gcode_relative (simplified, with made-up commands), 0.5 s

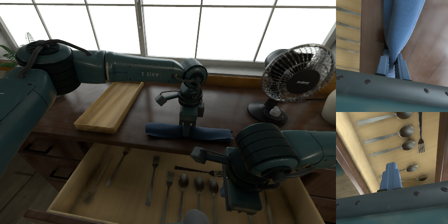R 294 -100 161, 14 0 -99, 99 0 14, 0. L 474 10 175, 0 0 -100, 100 2 0, 13. Base. Camera 114 14 541, 77 13 -63, 16 -99 0

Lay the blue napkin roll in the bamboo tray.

T2 G91 G1 X23.9 Y59.6 Z49.5 A0.0 B0.0 C16.3 S6.9
